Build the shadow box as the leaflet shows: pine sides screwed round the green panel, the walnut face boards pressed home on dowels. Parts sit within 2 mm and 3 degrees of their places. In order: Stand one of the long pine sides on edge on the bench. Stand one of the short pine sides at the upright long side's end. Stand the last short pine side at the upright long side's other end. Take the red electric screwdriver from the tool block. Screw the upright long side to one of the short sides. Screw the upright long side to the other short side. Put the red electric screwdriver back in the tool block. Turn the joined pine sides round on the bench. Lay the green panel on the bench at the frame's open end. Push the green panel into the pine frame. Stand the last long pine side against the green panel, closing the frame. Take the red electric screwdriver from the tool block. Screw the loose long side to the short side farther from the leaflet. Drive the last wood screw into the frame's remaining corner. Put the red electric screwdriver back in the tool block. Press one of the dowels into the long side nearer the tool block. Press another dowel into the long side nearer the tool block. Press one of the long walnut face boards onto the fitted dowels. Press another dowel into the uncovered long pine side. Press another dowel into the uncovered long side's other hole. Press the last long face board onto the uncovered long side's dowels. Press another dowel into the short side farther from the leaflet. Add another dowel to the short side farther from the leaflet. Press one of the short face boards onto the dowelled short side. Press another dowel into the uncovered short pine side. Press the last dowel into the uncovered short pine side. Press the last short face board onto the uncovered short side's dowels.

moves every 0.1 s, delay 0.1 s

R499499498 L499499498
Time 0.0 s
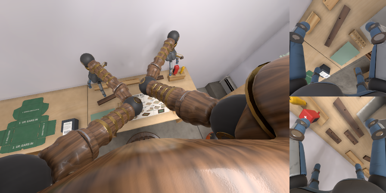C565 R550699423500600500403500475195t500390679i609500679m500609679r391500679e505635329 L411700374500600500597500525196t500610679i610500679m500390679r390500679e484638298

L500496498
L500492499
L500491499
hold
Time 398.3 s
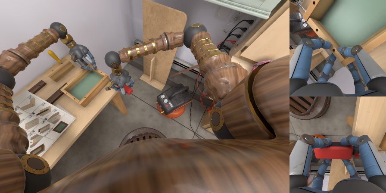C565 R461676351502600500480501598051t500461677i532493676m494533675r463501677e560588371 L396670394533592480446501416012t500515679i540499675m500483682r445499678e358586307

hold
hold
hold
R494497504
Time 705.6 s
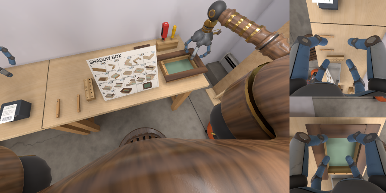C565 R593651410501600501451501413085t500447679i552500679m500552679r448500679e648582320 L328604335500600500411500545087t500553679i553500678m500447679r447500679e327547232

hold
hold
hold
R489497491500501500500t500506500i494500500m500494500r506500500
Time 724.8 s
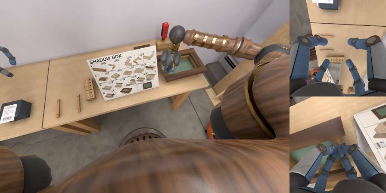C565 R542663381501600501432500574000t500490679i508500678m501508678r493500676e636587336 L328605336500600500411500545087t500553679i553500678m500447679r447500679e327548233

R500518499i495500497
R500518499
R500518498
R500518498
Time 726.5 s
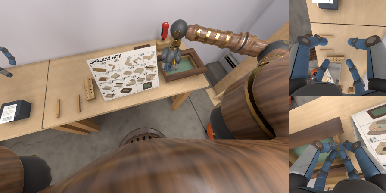C565 R542656380500600500432500574016t500482679i517500678m501517678r484500678e636583336 L328604335500600500411500545087t500553679i553500678m500447679r447500679e327547231

hold
R501500499
Rr499500500
R501498498
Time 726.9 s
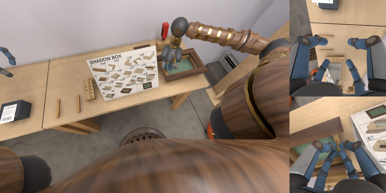C565 R542654380500600500432500574017t500482679i518500679m501518679r483500679e636582336 L328605335500600500411500545087t500553679i553500678m500447679r447500679e327547231

R501492489
R499485477
R492479467500499500500
R483476462500498500500
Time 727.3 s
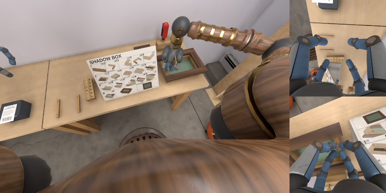C565 R540648371500600500432500573017t500482679i518500679m501518679r482500679e638580335 L328605335500600500411500545087t500553679i553500678m500447679r447500679e327547231

R472480463500497500500e486492518
R463486468499497500500e474494528
R456491473499497500500e465500534
R453495477499496500500e458502536
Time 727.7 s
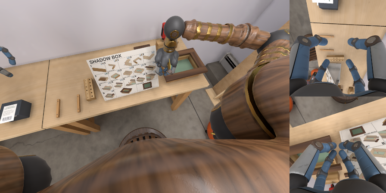C565 R525641358500600501429500570017t500482679i518500679m501518679r482500679e628577346 L328605335500600500411500545087t500553679i553500678m500447679r447500679e327547232

R452498480499496500500e452502536
R451499482499496501500e449502533
R450499483500496501500
R451499484500496501500
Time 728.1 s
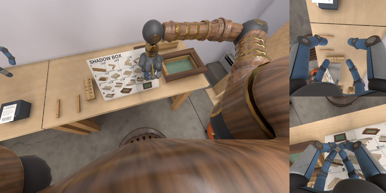C565 R506640350501600500425501567017t500482679i518500679m501518679r482500679e612577357 L328604335500600500411500545087t500553679i553500678m500447679r447500679e327547231

R451500484500495501500
R451501485500496501500e444502519
R451501484500496501500e445500516
R452500484500496501500e444501512
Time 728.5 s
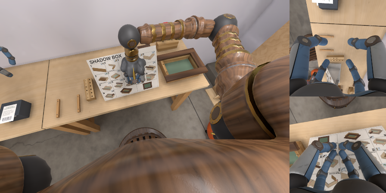C565 R480640343501600500421501561017t500482679i518500679m501518679r482500679e580578370 L328605335500600500411500545087t500553679i553500678m500447679r447500679e327547231

R451500484500496501500e445501509
R451500484500496501500e446500506
R451499484500496501500
R451499485500496501500
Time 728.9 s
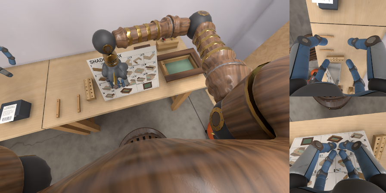C565 R458640336501600500417501556017t500482679i518500679m501518679r482500679e555577373 L329604335500600500411500545087t500553679i553500678m500447679r447500679e328547231

R451500485501496501500
R452500485501496502500e450498494
R451500486500496502500e450497491
R451501488500496501500e452498489
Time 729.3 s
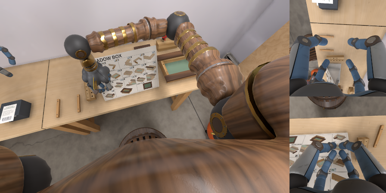C565 R436641330501600500414501551017t500482679i518500679m501518679r482500679e531577370 L329604335500600500411500545087t500553679i553500678m500447679r447500679e328547231

R451503493500496501500e452499486
R450504498501496501500e456499485
R451507506501496502500e459499484
R454509515500497502500
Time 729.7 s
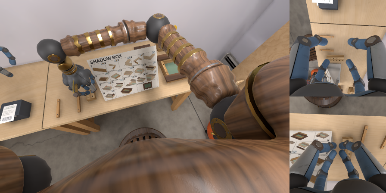C565 R413643329501600500411501545017t500482679i518500679m501518679r482500679e511576364 L329605335500600500411500545087t500553679i553500678m500447679r447500679e328547232

R461512527
R468514536
R474517540e483503490
R479521539
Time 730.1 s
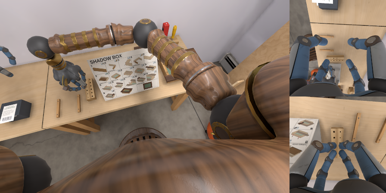C565 R399649341501600499410501544017t500482679i518500679m501518679r482500679e503577359 L329605335500600500411500545087t500553679i553500678m500447679r447500679e328547232

R485528531
R491533522
R497531512502500501500
R501524505e496510495
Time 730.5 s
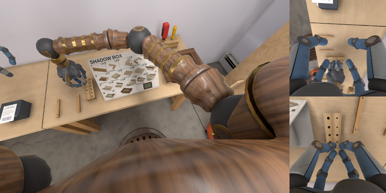C565 R392663353501600499410501544017t500482679i518500679m501518679r482500679e496583354 L329605335500600500411500545087t500553679i553500678m500447679r447500679e328547231

R503514501
hold
hold
hold
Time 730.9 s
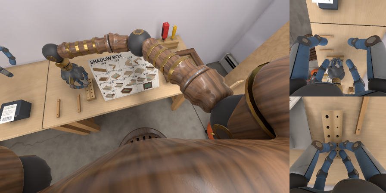C565 R392667353500600500410500544017t500482679i518500679m501518679r482500679e496585354 L329605335500600500411500545087t500553679i553500678m500447679r447500679e328547231

R501499500
hold
R501501499
R502504499
R502507498
R502508499
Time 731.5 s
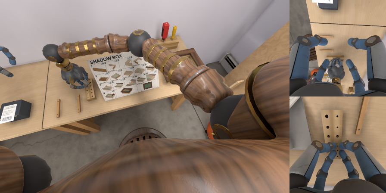C565 R392668353500600500410500544017t500482679i518500679m501518679r482500679e496585354 L329605335500600500411500545087t500553679i553500678m500447679r447500679e328547231

R501508499
R501507499
R502506499
R502504499
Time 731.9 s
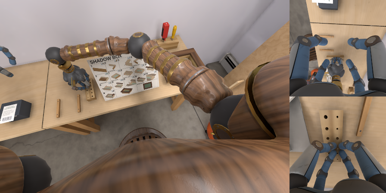C565 R392672353500600500410500544017t500482679i518500679m501518679r482500679e496588353 L329605335500600500411500545087t500553679i553500678m500447679r447500679e328547231

hold
R501500500
hold
hold
Ri501500500
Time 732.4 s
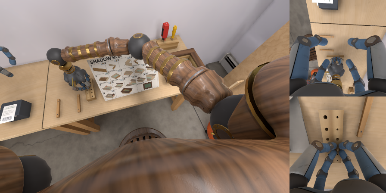C565 R392673353500600500410500544016t500482679i518500679m501518679r482500679e496588353 L329605335500600500411500545087t500553679i553500678m500447679r447500679e328547232

Rt500505500i495500500m499496500r504500500
hold
Rt500505500i495500500m500495500r505500500
Rt500505500i494500500m500495500r505500500
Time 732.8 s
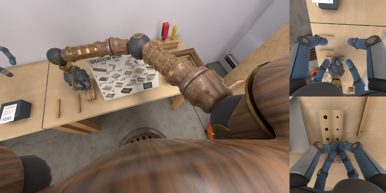C565 R392673353500600500410500544009t500486679i514500679m500515679r485500679e496588353 L329605335500600500411500545087t500553679i553500678m500447679r447500679e328547232

Rt500505500i495500500m500495500r505500500
Rt500500499i494500500m500494500r503500500
Rt500503498i496500497m500495497r505500497
Rt500507496i492500494m500491494r509500494
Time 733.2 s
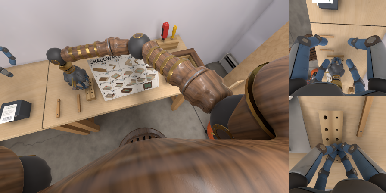C565 R392672353500600500410500544005t500488680i511500680m500512680r487500680e496588353 L329605335500600500411500545087t500553679i553500678m500447679r447500679e328547232

Rt500510494i488501491m500488491r514501491
Rt500509495
Ri488500493m500488493r512500493
hold
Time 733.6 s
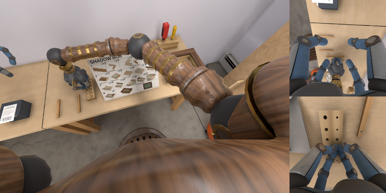C565 R392673353500600500410500544002t500490678i510500678m500512679r488500679e496588353 L329605335500600500411500545087t500553679i553500678m500447679r447500679e328547231

hold
hold
R501498499
R501496499
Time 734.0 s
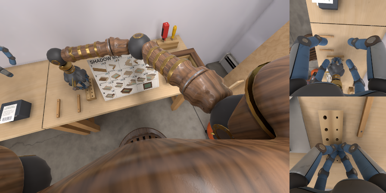C565 R392673353500600500410500544002t500490678i510500678m500512679r488500679e496588353 L329605335500600500411500545087t500553679i553500678m500447679r447500679e328547231

R501493499
R502490499
R502487499
R501483500e498489501
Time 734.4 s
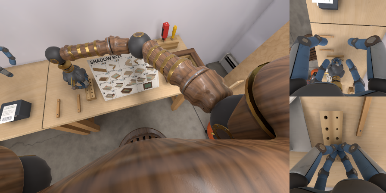C565 R392670353500600500410500544002t500490678i510500678m500512679r488500679e497587353 L329605335500600500411500545087t500553679i553500678m500447679r447500679e328547231

R501476503
R501470509500499500500
R502470522500497500500
R502473536499496500500
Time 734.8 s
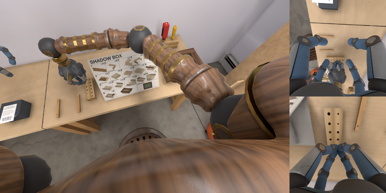C565 R392659356500600501410500543002t500490678i510500678m500512679r488500679e497581355 L329605335500600500411500545087t500553679i553500678m500447679r447500679e328547231

R503475544499496500500e493484499
R504476546500496500500e492484498
R509477546501496500500e496484500
R516479545501496500500
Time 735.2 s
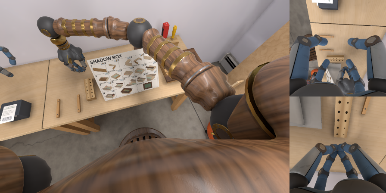C565 R394647378500600499407500537002t500490678i510500678m500512679r488500679e497573356 L329605335500600500411500545087t500553679i553500678m500447679r447500679e328547231

R526481541501496500500
R535484537501497500500
R542488531501497500500e531495517
R546491525500497500500e537497517
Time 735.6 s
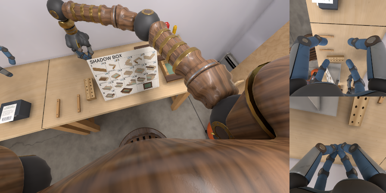C565 R406641394500600500405500532002t500490678i510500678m500512679r488500679e504570361 L329604335500600500411500545087t500553679i553500678m500447679r447500679e328547231

R549494520500498500500e540499517
R550496517500499500500e543501515
R552497515500499500500e544504513
R552496514499498500500e544503510
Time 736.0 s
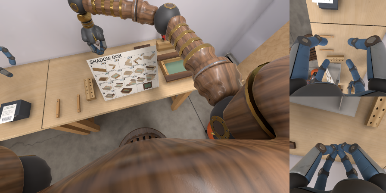C565 R430639403499600501404499529002t500490678i510500678m500512679r488500679e530570371 L329605335500600500411500545087t500553679i553500678m500447679r447500679e328547231

R552498513e542501508
R552498513500499499500
R553497513500499499500t500507496i489500494m499487493r513499493
R552497513499498499500e541501501
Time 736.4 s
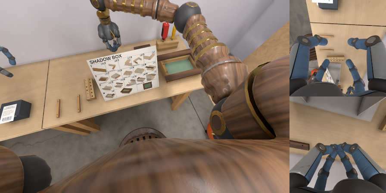C565 R452638409499600501404499527002t500490679i510500679m500512679r488500679e552570373 L329605335500600500411500545087t500553679i553500678m500447679r447500679e328547231

R552498513e538500500
R552498513e539499498
R552498513500499500500e538499497
R552497514500498500500
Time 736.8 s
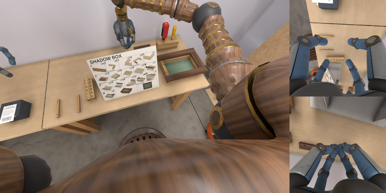C565 R475637415499600501403499525002t500489679i510500679m500511679r488500679e571570372 L329604335500600500411500545087t500553679i553500678m500447679r447500679e327547231

R552497513
R553498512499499499500e535499492
R553499511499498499500e534498491
R553499509e533500490
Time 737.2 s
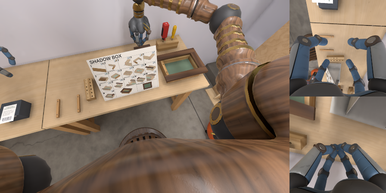C565 R495637421500600500403500523002t500489679i510500679m500511679r488500679e584570370 L328605335500600500411500545087t500553679i553500678m500447679r447500679e327547231

R553500504500499500500e536503487
R554501498500499500500e539502484
R551504488
R547506478500499499500
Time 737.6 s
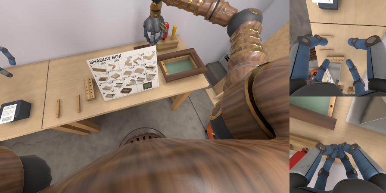C565 R518637421499600500402499521002t500489679i510500679m500511679r488500679e602570363 L328605335500600500411500545087t500553679i553500678m500447679r447500679e327547231

R539509467
R530512460e535510476
R524517461e529510478
R519523467e522513481
